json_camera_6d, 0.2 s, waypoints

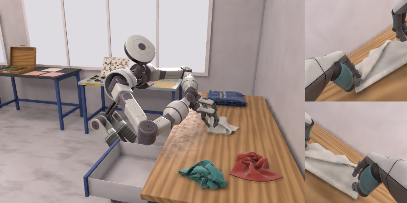R 427 168 1830, 29 93 23, 93 -22 -28, 18, tips 20 39 152, 33 78 156, 5 76 154. L 482 110 2060, 33 92 22, -91 25 33, 0, tips 21 -44 153, 31 -64 155, 5 -63 153. Base. Camera 1587, 0 -95 -31
{"right": {"position": [0.427, 0.168, 1.830], "rotation": [0.214, -0.301, 0.929, 0.934, -0.217, -0.285], "gripper": 0.018, "thumb": [0.020, 0.039, 0.152], "index": [0.033, 0.078, 0.156], "middle": [0.005, 0.076, 0.154]}, "left": {"position": [0.482, 0.110, 2.060], "rotation": [-0.251, 0.305, -0.919, -0.911, 0.245, 0.331], "gripper": 0.000, "thumb": [0.021, -0.044, 0.153], "index": [0.031, -0.064, 0.155], "middle": [0.005, -0.063, 0.153]}, "base": [0.000, 0.000, 0.000]}

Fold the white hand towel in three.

{"right": {"position": [0.437, 0.150, 1.825], "rotation": [0.136, -0.309, 0.941, 0.961, -0.188, -0.201], "gripper": 0.048, "thumb": [0.020, 0.022, 0.152], "index": [0.031, 0.093, 0.155], "middle": [0.005, 0.091, 0.154]}, "left": {"position": [0.482, 0.110, 2.060], "rotation": [-0.252, 0.305, -0.919, -0.911, 0.245, 0.331], "gripper": 0.000, "thumb": [0.026, -0.080, 0.138], "index": [0.028, -0.038, 0.143], "middle": [0.006, -0.054, 0.148]}, "base": [0.000, 0.000, 0.000]}
